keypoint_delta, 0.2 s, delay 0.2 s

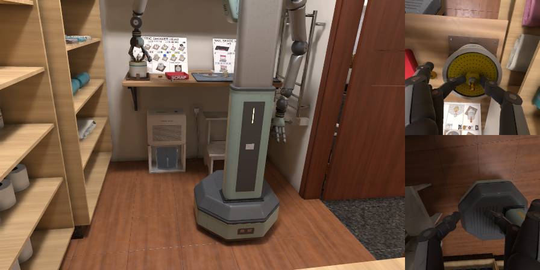R 521 686 1749, -7 100 -2, 14 -1 -99, 44, tips 0 -31 145, 23 102 129, 0 30 147, -23 102 129. L -433 229 1945, 0 100 0, -99 0 -14, 23, tips 0 21 145, 23 -78 145, 0 -19 146, -23 -87 142. Base. Camera 1220, 1 37 93, 100 -4 0

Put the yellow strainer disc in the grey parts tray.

R500500500499500504501500495t500499500i500500500m500500499r500499501 L501457501516499501487499497t500490497i500500500m500514495r500500500 B500500500
